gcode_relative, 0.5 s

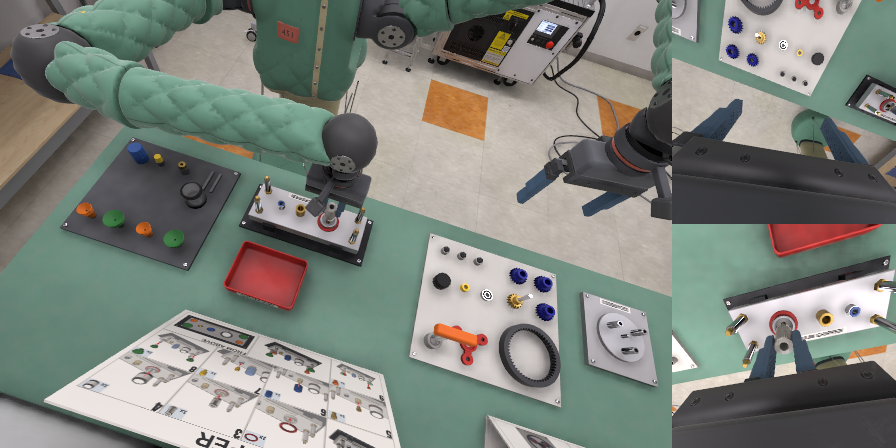R 684 163 101, 0 0 -100, -16 -99 0, 23. L 688 532 273, 0 0 -100, 0 -100 0, 110. Base. Camera 1011 140 678, -45 6 -89, -14 98 13

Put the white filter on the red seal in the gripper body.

T1 G91 G1 X0.4 Y0.6 Z-5.5 A0.0 B0.0 C0.0 S11.0
